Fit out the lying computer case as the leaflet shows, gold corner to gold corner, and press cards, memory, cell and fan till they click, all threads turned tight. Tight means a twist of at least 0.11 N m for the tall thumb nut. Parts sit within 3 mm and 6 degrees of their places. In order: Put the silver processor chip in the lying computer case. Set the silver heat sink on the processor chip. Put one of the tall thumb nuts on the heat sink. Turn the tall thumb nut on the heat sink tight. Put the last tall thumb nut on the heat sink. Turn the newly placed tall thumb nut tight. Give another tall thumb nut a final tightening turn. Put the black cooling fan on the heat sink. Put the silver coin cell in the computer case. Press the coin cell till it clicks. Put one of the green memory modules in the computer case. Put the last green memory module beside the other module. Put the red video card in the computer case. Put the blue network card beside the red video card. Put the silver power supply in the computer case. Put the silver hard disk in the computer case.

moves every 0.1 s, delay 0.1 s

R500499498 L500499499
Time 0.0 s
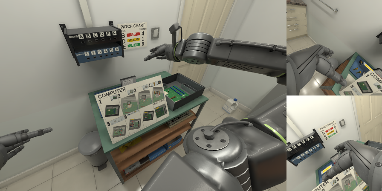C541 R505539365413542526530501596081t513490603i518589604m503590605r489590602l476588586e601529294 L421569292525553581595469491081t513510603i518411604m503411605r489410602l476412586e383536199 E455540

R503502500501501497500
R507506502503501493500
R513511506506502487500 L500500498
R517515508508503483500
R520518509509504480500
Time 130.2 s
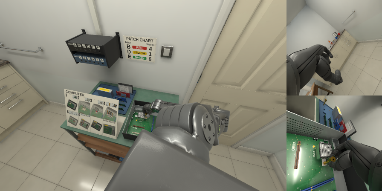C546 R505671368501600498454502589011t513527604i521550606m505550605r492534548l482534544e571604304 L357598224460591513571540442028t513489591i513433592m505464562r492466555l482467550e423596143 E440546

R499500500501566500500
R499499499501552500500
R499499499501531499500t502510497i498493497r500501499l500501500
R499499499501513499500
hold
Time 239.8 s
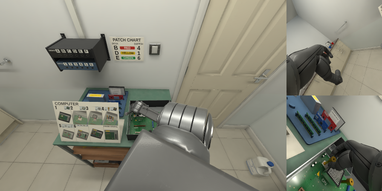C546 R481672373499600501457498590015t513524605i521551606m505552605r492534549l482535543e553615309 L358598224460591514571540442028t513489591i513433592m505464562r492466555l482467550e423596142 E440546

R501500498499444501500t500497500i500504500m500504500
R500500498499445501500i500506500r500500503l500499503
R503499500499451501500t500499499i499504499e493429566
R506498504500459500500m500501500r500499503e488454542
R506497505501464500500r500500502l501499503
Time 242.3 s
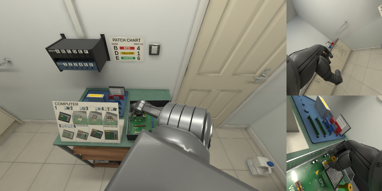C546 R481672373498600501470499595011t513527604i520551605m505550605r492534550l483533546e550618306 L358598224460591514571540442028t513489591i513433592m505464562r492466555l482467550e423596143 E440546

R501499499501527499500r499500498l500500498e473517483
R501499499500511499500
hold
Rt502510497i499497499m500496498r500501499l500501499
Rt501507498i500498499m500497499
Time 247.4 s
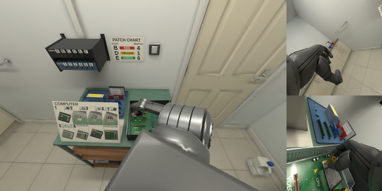C546 R480672372498600500423499564019t513523604i520554605m505554605r492534548l482534544e559599325 L358598224460591514571540442028t513489591i513433592m505464562r492466555l482467550e423596142 E440546

R505498504500457500500
R506497505501464500500r500499505l501498503
R503497502501476501500m501501500l500500503
hold
R500498498500496501500l500501502
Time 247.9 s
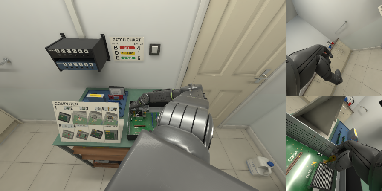C546 R482672373499600499401499514021t513523604i520556606m505556605r492533554l482532548e556588336 L358598224460591513571540442028t513489591i513433592m505464562r492466555l482467550e423596142 E440546

R500499499r499500501
Rl500500501
hold
Rt500503500i500496500m500497500
R501499499500501500500t500505500i500494500m500496500
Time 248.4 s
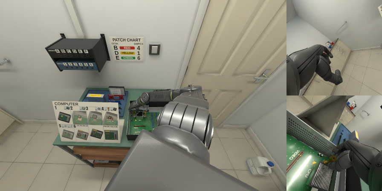C546 R481672373498600499401498512021t513523604i520556606m506556605r491533555l482533550e556589336 L358598224460591513571540442028t513489591i513433592m505464562r492466555l482467550e423596142 E440546

R501499499500502500500t500505500i500494500m500496500
R501499499500503500500t500505500i500499499m500496500
R501499499500506500500t500501500i499497499m499500500
R502500500500515499500t500504498i499495498m499499499
R501500498500525500500t501508497i499493498m500497498r500500498l501500498e505492502
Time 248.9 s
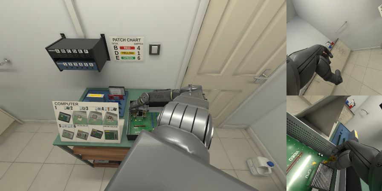C546 R481672373498600499401498517014t513527605i520553606m505553605r491533555l482533550e556587337 L358598224460591514571540442028t513489591i513433592m505464562r492466555l482467550e423596142 E440546

R498499497500532501500t501506498m500497499e511514484
R498499496500539501500t501506498i498492498r500500497l501500498e514548455
R500498499500548501500t503509498i498494499m500497499l501500498
R503498502501555500500t504512497i499497500m500496499r500500498
R503498502501558499500t504513496m500495498r500500498l500500498
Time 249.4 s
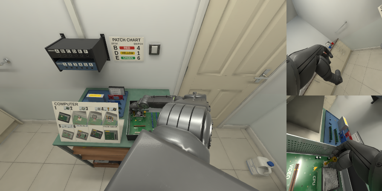C546 R480672372498600499424499565011t511527604i520549605m505552605r491533552l483533547e559604319 L358598224460591513571540442028t513489591i513433592m505464562r492466555l482467550e423596142 E440546

R502499501501558499500t503512496i499495498r500500498l500500498
R501499501501556499500i499494497m500496498r500500498
R501499500501541500500r500501498l500500498
hold
hold
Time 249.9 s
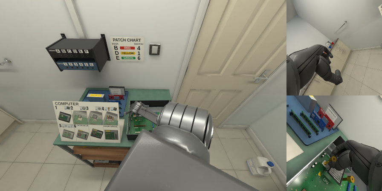C546 R482672373498600502490498599011t513527604i520550605m505551604r492533549l482533545e544622301 L358598224460591514571540442028t513489591i513433592m505464562r492466555l482467550e424596143 E440546

Rt501511497i499496499m500498499r500501499l500501499
Rt501512496i499495499m500497499
Rt501510497i499496499m500498499
Rt500504499i500498499m500499499
R502499500499496500500t500499500i500500499m500501500r500499501l500499500
R502499500499481500500t500499500i500501500m500501500
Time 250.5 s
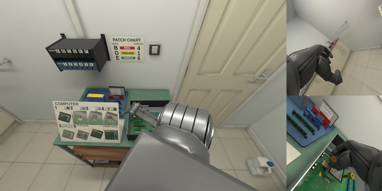C546 R481672373498600502493498600012t513526604i521550605m505551604r492534548l482534543e544622301 L358598224460591514571540442028t513489591i513433592m505464562r492466555l482467550e423596142 E440546

R502500500500463500500t500499500i500502500m500502500e536474528
R501500500500450500500t500498500i500503500m500503500
R501500499500444500500m500502500
R501500499499443500500i500502500l500500501
R500500498499443501500i500502500m500501500r500500502l501500503
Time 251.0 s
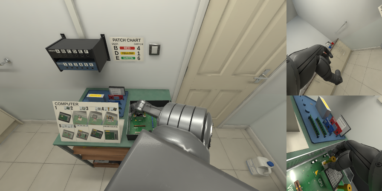C546 R481672373499600501437498578018t513523605i521554605m505554604r492533549l481533544e558606319 L358598224460591514571540442028t513489591i513433592m505464562r492466555l482467550e423596142 E440546

R502499500499449501500i499502500m500501501r500501504e496428569
R506498503500456500500m500501501l501500504e489453545
R506497504500463500500r500500503
R502497501500474501500m500501500l500500503
R500497499r500500502
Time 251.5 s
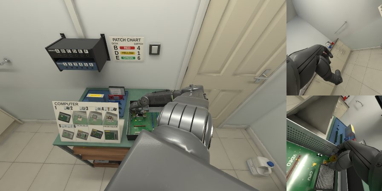C546 R482673373499600499402499520020t513523605i520556605m505556605r492534554l482533548e556588335 L358598224460591513571540442028t513489591i513433592m505464562r492466555l482467550e423596142 E440546

hold
hold
hold
R500500499500501500500t500503500i500498500m500497500
R500499499500502500500t500505500i500496500m500495500
R500499499500503500500t500505500m500495500
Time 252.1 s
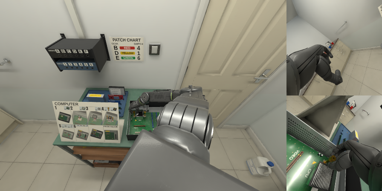C546 R481672373498600499401498513018t513524605i520555605m505555605r492534555l482533550e556589335 L358598224460591513571540442028t513489591i513433592m505464562r492466555l482467550e423596142 E440546

R501499499500505500500t500505500i500496500m500495500
R502500499500516500500t500501500i500499500m500499500e503492503
R501500498500527500500t500505498i500498499m500498499e508498497
R499500496500536500500t501510497i499496499m500496498r500500498l500500498
R498499497500544501500t501512496i499493498m499494497
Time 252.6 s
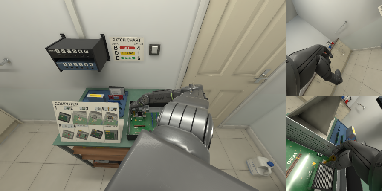C546 R482672373499600499406499534012t512528604i520553605m505552606r492534555l482533550e558589334 L358598224460591513571540442028t513489591i513433592m505464562r492466555l482467550e423596142 E440546

R500498500500551501500t503511496i499495498r500500498l501500498
R502498501501556500500t505513496i499497499m500493497r500500498l501501498
R502498501501558500500r500500498
R501498500501558499500i499496499m500494498r500500498l500500498
R500498500501552500500
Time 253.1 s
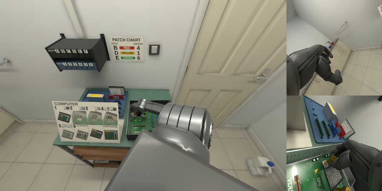C546 R481672373498600500455499589011t513528604i519552605m505551605r492534552l483534547e552615309 L357598224460591513571540442028t513489591i513433592m505464562r492466555l482467550e423596143 E440546

R500499500501535499500r500500498l500500498
hold
R501499500r500500498l500500498
R501498500500501500500
hold
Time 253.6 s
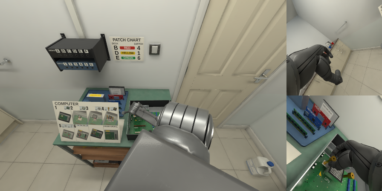C546 R481672373499600502493498600011t513527604i519552605m505550605r492534549l482534544e544622302 L358598224460591514571540442028t513489591i513433592m505464562r492466555l482467550e423596142 E440546

R501499500t501508498i500497499m500497499r500501499l500501500
R501499500500498500500t500502500i500499500m500499500r500500501l500500501
R501499500500492500500t500499500i500501500m500501500r500500501
R501499500500475500500t500499500i500502500m500501500
R501500500500459500500t500499500i500502500m500502500
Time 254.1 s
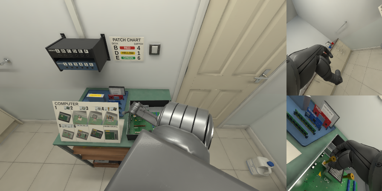C546 R481672373499600502483498598015t512525605i520553605m505551606r492534549l482534544e547620304 L358598224460591514571540442028t513489591i513433592m505464562r492466555l482467550e423596142 E440546

R502500500499448500500t500498500i500503500m500503500
R501500499499444500500t500498499e537441559
R501500499499444501500i500501500m500503500r500500501l500500501
R500500498499446501500r500500502
R503499501499453500500i500501500l500500501e491433562
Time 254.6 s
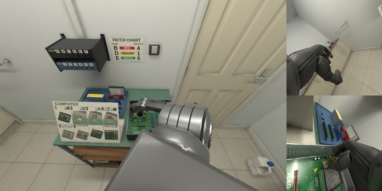C546 R480673372498600500417499555020t512523604i520555605m505555606r492534550l482534545e559597327 L357598224460591514571540442028t513489591i513433592m505464562r492466555l482467550e423596142 E440546

R506497504500460500500r500500502l500500501e487460538
R505497504500466500500l500500501
R502497501500476501500r500500502l500500501
R500497499500487502500l500500501
R500498499500495501500r499500503l501499504
